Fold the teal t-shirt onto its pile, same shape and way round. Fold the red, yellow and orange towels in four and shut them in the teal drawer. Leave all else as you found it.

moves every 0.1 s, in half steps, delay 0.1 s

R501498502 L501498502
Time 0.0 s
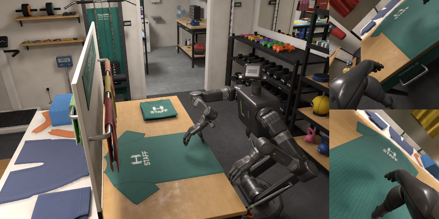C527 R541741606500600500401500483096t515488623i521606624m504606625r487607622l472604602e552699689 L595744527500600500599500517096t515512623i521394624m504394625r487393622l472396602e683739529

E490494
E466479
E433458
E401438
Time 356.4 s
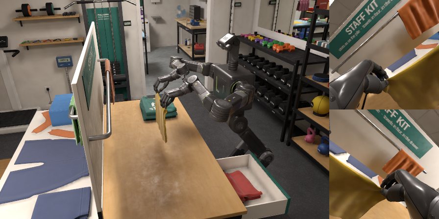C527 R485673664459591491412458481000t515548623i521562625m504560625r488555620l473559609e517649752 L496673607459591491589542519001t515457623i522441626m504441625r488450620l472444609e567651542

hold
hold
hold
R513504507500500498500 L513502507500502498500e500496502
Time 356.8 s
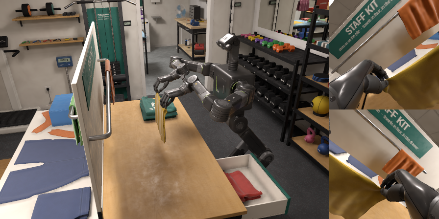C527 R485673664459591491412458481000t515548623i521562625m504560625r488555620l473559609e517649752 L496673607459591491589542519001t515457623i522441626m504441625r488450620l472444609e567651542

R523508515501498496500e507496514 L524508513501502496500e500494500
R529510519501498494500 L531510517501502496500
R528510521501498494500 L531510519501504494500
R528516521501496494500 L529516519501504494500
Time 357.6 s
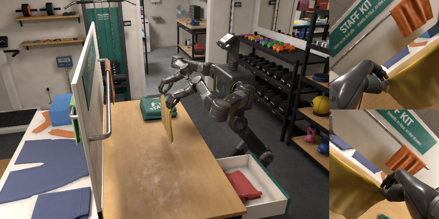C527 R494679670465593492410464477000t515548623i521562625m504560625r488555620l473559609e521650759 L505679613465593494592536515001t515457623i522441626m504441625r488450619l472444609e565651543

R522518519502496492500 L523518515502504492500
R517520516502496492500 L519520514502504492500
R513522513502496490500 L515522514502504492500
R510522508502496490500 L510522508502504490500
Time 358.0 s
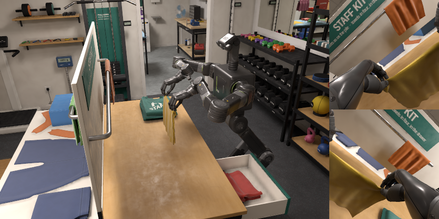C527 R498683674471595492408470474000t515548623i521562625m504560625r488555620l473559609e524652763 L510683617470595496594530513001t515457623i522441626m504441625r488450619l472444609e564653544

R507522506504496493500 L507522506500504490500e501500496
R502524502504496493500 L502524502500504492500
R496526501501500494500 L496524499501500496500
R486528497501502496500e497508495 L489526495501498496500
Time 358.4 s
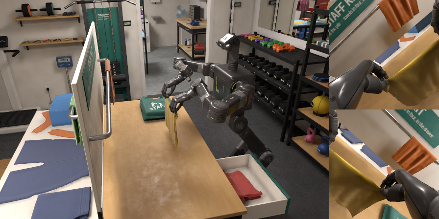C527 R499689675477597493408476470000t515548623i521562625m504560625r488555620l473559609e525654765 L511688618476597497596524510001t515457623i522441626m504441625r488450619l472444609e564654545

R477528495500502498500e497506497 L479526495501498496500
R467526493500502498500 L469528493501498496500
R463528492501504496500 L463528492501498496500
R459530491 L459530489
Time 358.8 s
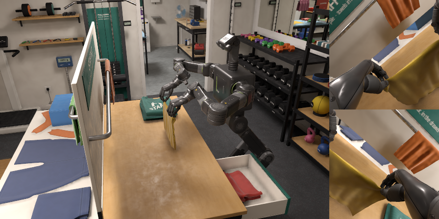C527 R495695675479598494407478471000t515548623i521562625m504560625r488555620l473559609e524656764 L507694617479598497597521512001t515457623i522441626m504441625r488450619l472444609e563657545

R455530490500502498500 L456532488500498498500
R455530490501502496500 L453530490500496498500
R457530492501504496500 L455530490501496496500e490510510
R459532493 L459532491e492510508
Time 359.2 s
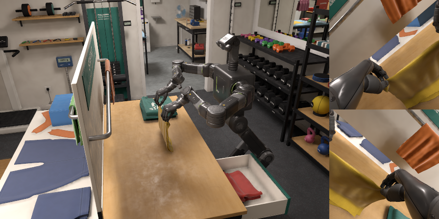C527 R485702672482598495405482473000t515548623i521562625m504560625r488555620l473559609e522660761 L497701615482598497597518514001t515457623i522441626m504441625r488450619l472444609e561661546

R463532492500502500500 L463532492500498500500
R465532492500502500500 L465534492500498500500
R465532492 L465532490500496500500
R467532493500502500500 L467532491
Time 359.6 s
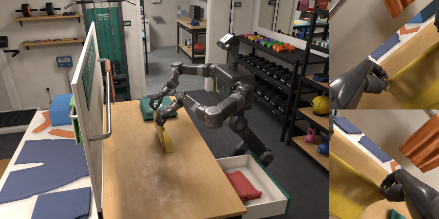C527 R477709671484599496405483475000t515548623i521562625m504560625r488555620l473559609e520663758 L489709613483599497597517516001t515457624i522441626m504441625r488450619l472444609e559664549

R466532495500504502500 L467532493
R467532493 L467534493500498502500
R467534493500502500500e492510482 L467534493
R467534493500502500500 L467534493500498500500
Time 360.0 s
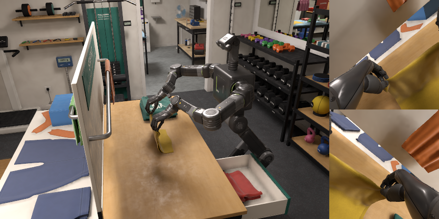C527 R469717669483599496404483477000t515548623i521562625m504560625r488555620l473559609e519667754 L481716612484599497597517517001t515457624i522441626m504441625r488450619l472444609e557668551

R469532493 L467534491500498500500
R468534495500504502500 L467534491e488512516
R468532495 L469532493500498502500e488512516
R470532496 L469530493500496502500e488514518
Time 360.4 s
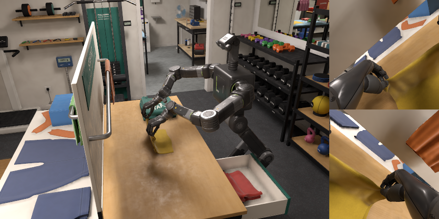C527 R462724667483599496404483478000t515548623i521562625m504560625r488555620l473559609e517670750 L474724610484599496597516518001t515457624i522441626m504441625r488450619l472444609e555672554

R471532494502502500500 L471532494e490516518
R471532494 L471532494e490516518
R471532494500500502500 L471534492e492518517
R468536495 L469536491502500502500e492520519
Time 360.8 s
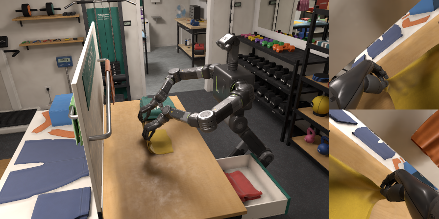C527 R455732666483599497404483479000t515548623i521562625m504560625r488555620l473559609e516673746 L467731609484599496597517520001t515457624i522441626m504441625r488450619l472444609e553675558

R469536493500500502500 L469534491
R469534493499502504500 L469534493499500504500
R473534494 L471534494
R472530496 L473530494
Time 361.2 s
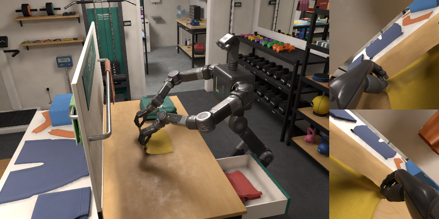C527 R448740664482598496404482479000t515548623i521562625m504560625r488555620l473559609e515677740 L460740607482598496596518520001t515457624i522441626m504441625r488450619l472444609e551679563

R475528494500500502500 L477528493500498502500
R479526495 L479526493
R482524496 L480524496500500502500
R486520499500500502500 L484520497
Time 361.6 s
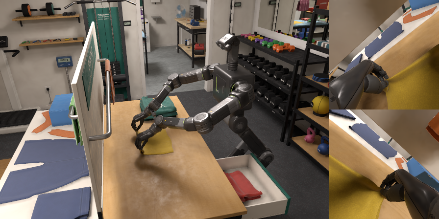C527 R442746663481598496404481480000t515548623i521562625m504560625r488555620l473559609e515681735 L454746606482598496596519520001t515457624i522441626m504441625r488450619l472444609e549682567

R488516497e498506483 L488516497500500502500
R490512498e497502485 L491512496
R494508499 L495510497
R496506499501500496500 L497506497501500496500
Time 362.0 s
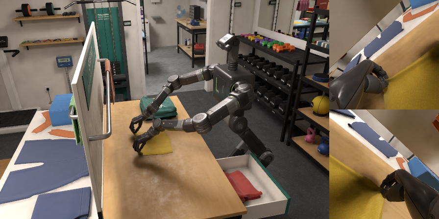C527 R439751663481598496404480480000t515548623i521562625m504560625r488555620l473559609e514683732 L451751605481598496596520520001t515457624i522441626m504441625r488450619l472444609e548685571

R496504499501500494500 L496504499502500492500
R496502499502500492500 L496502499502500492500
R500504500502500492500 L498502500501500494500
L500500500501500496500
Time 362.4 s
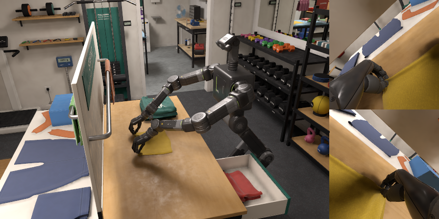C527 R438752662485599496403484479000t515548623i521562625m504560625r488555620l473559609e514682730 L450752605485599497597515520001t515457624i522441626m504441625r488450619l472444609e547685573

hold
hold
Ri499483494 Li498519492r500499500
R500498500t503516491i499490496m500498498r499504501l499504500 L502498498t503481490i498511495m500503498r499494502l499495501
Rt501491500i499503499m500507500r499512502l500509500 Lt501505499i499496499m500493500r499483502l500489501
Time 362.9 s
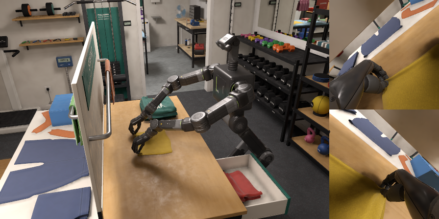C527 R438753662487599497403486479000t515548623i521562625m504560625r488555620l473559609e514682729 L449753605487599497597514520001t515457623i522441626m504441625r488450619l472444609e546685574

R502496500t500474502i499511501m500513501r500514501l500513500 Lt500522501i500486500m500486501r500480502l499483500
Rt500470502i500513501m500514501r500511501l501511500 Lt501525501i500484500m500485501l501484499
R502496500m500509501r500509500l500510500 Lt500521501r500489500
Rt500489500i500504500m500503500 Lt500509500i500495500m500497500
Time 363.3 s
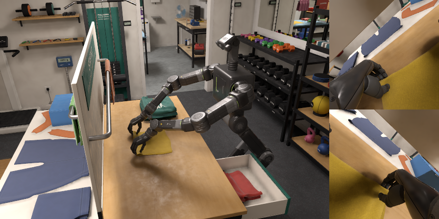C527 R438753663487599497403486479028t515528624i521571626m504572625r488569621l472571610e514682729 L449753605487599497597514520029t515473624i521430625m504429625r488431622l472428610e546685574

Rr500504500 Ll500498500
Rt500498500 L502496500i500501500r500499500
Le497492503
R502496498 L502494500t500500501
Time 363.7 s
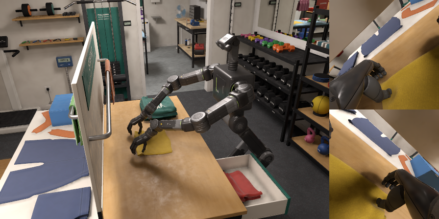C527 R438753663487599497403486479042t515518624i521575626m504575625r488574622l472577610e514682729 L449753605487599497597514520041t515481624i521425625m504426625r487425622l472423609e546684574

R502494500
R502494500 L502496500
L502494498t500499500
R500494500t500501500 L500492498
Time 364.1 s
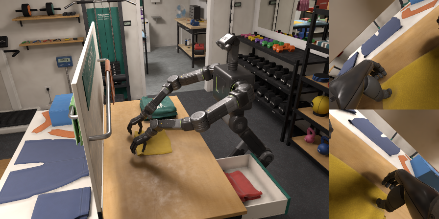C527 R438752663487599497403486479043t515518624i521575625m504575625r488575622l472577610e514682729 L449752605487599497597514520041t515481625i521426625m504426625r488425622l472423609e546683574

R500494500
R500492498t500502500 L502494500
R502494498
L502496500
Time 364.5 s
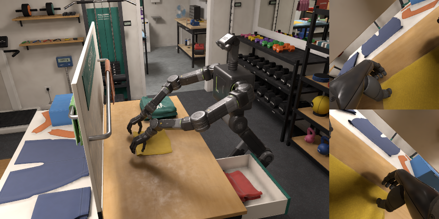C527 R437751662487599497403486479042t515518624i521575625m504575625r488575622l472577610e514682729 L449751605487599497597514520040t515481625i521426625m504426625r488425622l472423609e546683574

R502496500
L502496500
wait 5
R500496498 L502498498
R501496496 L501498496
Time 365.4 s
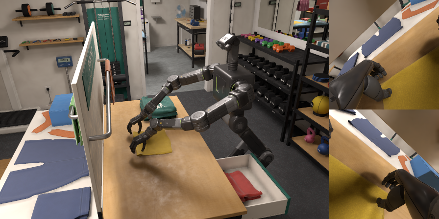C527 R437751662487599497403486479041t515519624i521575626m504575625r488575622l472577610e514681729 L449751605487599497597514520040t515481625i521426625m504426625r488425622l472423609e546683574

hold
hold
L504498501
hold
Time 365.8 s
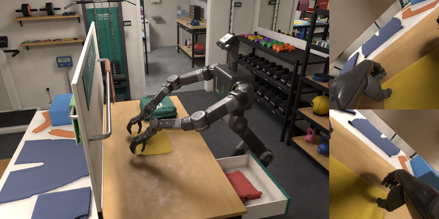C527 R437751662487599497403486479041t515519624i521575625m504575625r488575622l472577610e514681729 L449751604487599497597514520040t515481625i521426625m504426625r488425622l472423609e546683574

R502490500t500495500i500504500m500505500r500505500l500505500 L502490500t500504500i500496500m500496500r500496500l500496500
R502474500t500492500i500507500m500507500r500508500l500507500 L502470500t500508500i500492500m500492500r500493500l500493500
R502458500t500493500 L504450501i500493500m500493500
R504446499 L506440501r500496500
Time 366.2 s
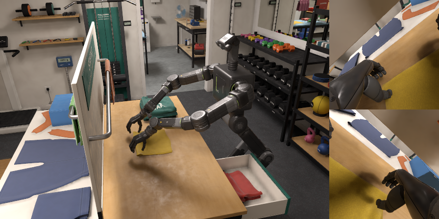C527 R437748662486599497403486480051t515514624i521580626m504580625r488580622l472583610e513680729 L449747605487599497597514520050t515485625i521420625m504420625r488420622l472418609e546682573

R506446501502498500500 L504442499500502500500
R506446501500492500500e495468515 L504448501498510500500
R510452502500486498500 L506456499494520499500
R514452501501480496500 L507462497492526498500
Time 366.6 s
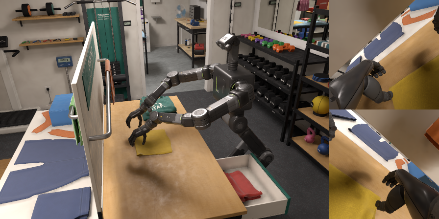C527 R438737662486599497404486476055t515512624i521582625m504582625r488582622l472584610e513675733 L450736605487599496598514515055t515488625i521418625m504418625r487418622l472416609e546676569

R520454504503476497500 L507464497493528496500e501468484
R525458506500474498500 L507466495493528496500
R531462507500476498500 L507470495492528498500
R533468507501476496500 L508476493492526498500
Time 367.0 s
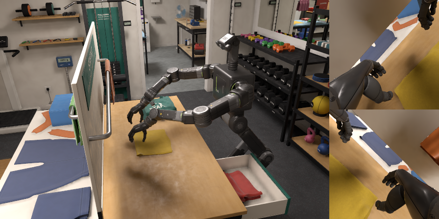C527 R442728663489599496409488460055t515512624i521582625m504582625r488582622l472584610e513669739 L451729604488599493599512495055t515488625i521418625m504418625r488418622l472416609e547670565

R536472506501478496500 L506480491494524499500
R536482506501480496500 L506484491494522499500
R534486505500482498500 L506490491495520497500
R532490505500484498500 L508494493495518497500
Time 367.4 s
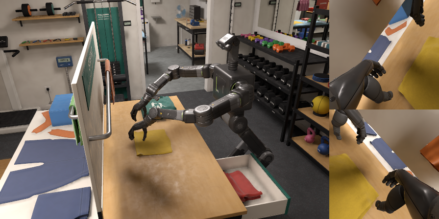C527 R449724664492600495416491446055t515512624i521582625m504582625r488582622l472584610e515666746 L452726602487599490597510477055t515488625i521418625m504418625r488418622l472416609e549667562

R525494506500488498500e505490515 L505496495496514499500
R514496503
R506498499500498500500
hold
